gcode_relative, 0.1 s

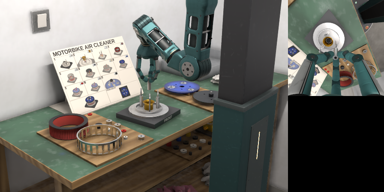R 353 -63 984, 0 0 -100, -39 92 0, 9, tips 0 -15 152, 11 6 152, -10 6 152. Base. Camera -730 1197 1541, 62 -70 -36, -75 -66 0

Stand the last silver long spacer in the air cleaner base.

G91 G1 X-0.6 Y0.1 Z-4.0 A0.0 B0.0 C0.0 S0.0
